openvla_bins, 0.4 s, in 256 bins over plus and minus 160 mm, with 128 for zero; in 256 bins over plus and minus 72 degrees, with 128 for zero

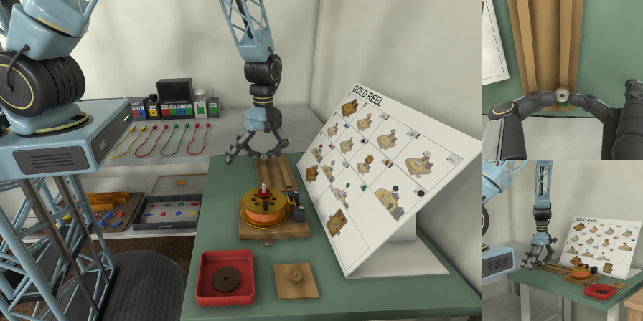R 74 -13 841, 4 88 48, -100 4 2, 17, tips 0 -22 158, 30 115 165, 0 19 160, -30 116 164. Camera 420, -4 -88 -47

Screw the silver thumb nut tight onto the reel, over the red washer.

126 112 111 128 129 129 4 128 129 128 128 121 133 128 126 127 128 120 133
